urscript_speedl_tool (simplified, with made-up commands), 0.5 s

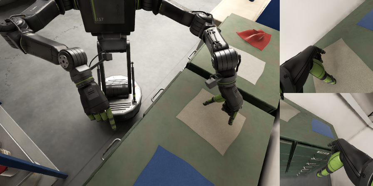R -86 502 235, 17 98 -14, 50 -20 -84, 72, tips 15 -12 123, 15 106 124, 6 43 74, -10 40 66, -21 39 60. L 349 520 267, -6 100 -5, -70 -1 72, 71, tips 15 12 123, 15 -104 124, 6 -43 74, -10 -40 66, -21 -39 60. Camera 683, 5 83 56, 100 -6 0

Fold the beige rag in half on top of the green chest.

right: speedl(in_tool([0.108, 0.031, 0.011, 0.10, 0.22, 0.23]), a=5)
right: rq_move(138)
right: set_thumb([0.000, 0.037, 0.004])
right: set_index([-0.001, -0.042, 0.004])
right: set_middle([0.000, 0.000, 0.000])
right: set_ring([0.000, 0.000, 0.000])
right: set_little([0.000, 0.000, 0.000])
left: speedl(in_tool([0.000, 0.000, 0.010, 0.00, 0.00, 0.00]), a=5)
left: rq_move(142)
left: set_thumb([0.000, -0.041, 0.002])
left: set_index([-0.001, 0.042, 0.002])
left: set_middle([0.000, 0.000, 0.000])
left: set_ring([0.000, 0.000, 0.000])
left: set_little([0.000, 0.000, 0.000])
